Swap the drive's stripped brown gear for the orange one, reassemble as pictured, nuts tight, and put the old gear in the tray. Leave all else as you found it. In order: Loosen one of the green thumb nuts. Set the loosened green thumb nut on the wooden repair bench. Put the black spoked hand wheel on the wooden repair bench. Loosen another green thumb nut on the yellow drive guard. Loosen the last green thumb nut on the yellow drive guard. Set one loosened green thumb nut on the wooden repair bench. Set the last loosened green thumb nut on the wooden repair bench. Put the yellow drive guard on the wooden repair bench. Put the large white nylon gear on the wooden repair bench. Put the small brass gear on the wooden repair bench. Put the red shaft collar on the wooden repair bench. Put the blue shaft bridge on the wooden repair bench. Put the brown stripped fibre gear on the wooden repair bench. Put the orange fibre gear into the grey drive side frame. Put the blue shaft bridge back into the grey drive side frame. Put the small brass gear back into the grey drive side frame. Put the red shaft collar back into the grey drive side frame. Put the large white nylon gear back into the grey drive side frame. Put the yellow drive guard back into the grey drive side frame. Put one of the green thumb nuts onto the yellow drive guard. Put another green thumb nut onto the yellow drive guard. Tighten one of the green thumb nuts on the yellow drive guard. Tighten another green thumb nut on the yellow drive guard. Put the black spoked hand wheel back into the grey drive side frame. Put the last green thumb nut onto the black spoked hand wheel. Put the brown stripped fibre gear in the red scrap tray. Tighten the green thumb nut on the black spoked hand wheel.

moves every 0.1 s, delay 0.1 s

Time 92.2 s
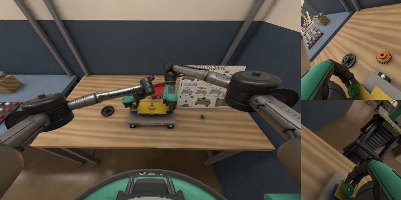C548 R533618347500600500498500400023t514528625i524566626m506565626r490543556l478541551e571550305 L475619347500600501593500464023t514473624i524435625m506435625r490457556l478458551e425565297 E500547

R500492500500513500500t500498499m500502499 L500492499499513500500t500501500i500498500m500498500e489490500
R500493499500520500500t500494500i500506500m500506499r500499502l500500502e516496497 L499493499500520500500t500505500i500494500m500494500r500501502l500501501e483490498
R500496499500535500500t501494500m500507499r500498504e529499492 L499497500500535500500m500494500r500503503l500502504e471487493
R500499499501549500500i500504500m500505500r501497505l501498505e542502486 L499499500500549500500r500502506l501503504
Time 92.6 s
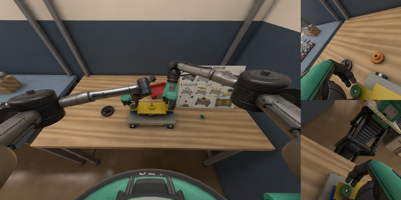C548 R533616346501600500475500403030t514524624i524570626m506569626r490543557l478541552e575548304 L474617347500600500582500443030t514476624i524432625m506431625r490458557l478459551e420560297 E500547

R500500500501556501500m500501500r500499506l500499503 L500499499499555500500t501501500i500498500r500501504l501501505e456487479
R500500499500558501500l501497504 L500499499499557499500r500500503
R500500499500558501500r500500502l501499503e549497471 L500500499500557499500r500500502l500500503
R500499499501557501500r500500502l501499503 L499500499500556499500r500500502
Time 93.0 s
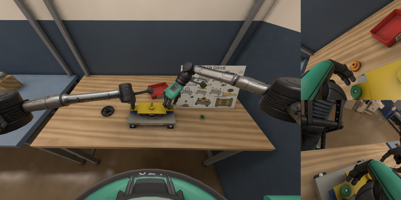C548 R533616347501600500413501451036t515521624i524572626m506572625r490541563l478539557e593549297 L474617347499600499517499401035t515478624i524429625m506428625r490459562l479460557e404555290 E500547

R500499500501553501500r500500502 L499500499500553499500r500500502l500500502e474483480
R500500500501549501500r500500502 L499500500500550499500r500500502
R500500500501545501500r500500502l500500501 L500499501500545499500r500500502
R499499499501540501500 L500499501500539498500r500500502l501500501
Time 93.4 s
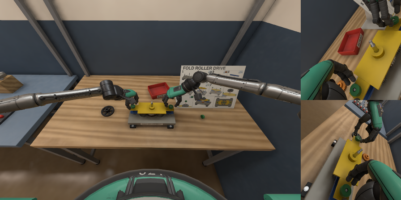C548 R533616347501600500403501523036t515521624i524572626m506572625r490541565l479539559e609546286 L474617346498600500445499416035t515478624i524428625m506428625r490460565l478460559e393548282 E500547

R499499499501536501500 L499499502499536498500
R499500499501535500500 L499500501499536499500
R499500499500536500500 L500499501500536499500
R499500499500537500500 L501499500500536499500e513503513
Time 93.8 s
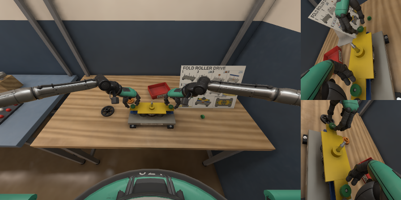C548 R533616346501600500428501569036t515521624i524572626m506572625r490541566l479539560e614542281 L474617347499600500410499456035t515478624i524428625m506428625r490460566l479461560e393545283 E500547

R499499500500541500500 L501499501500541499500
R499499501501548500500 L501499501499549500500
R499499501501554500500 L501500500499554500500e537509527
R500500501501557499500 L501500500500557499500
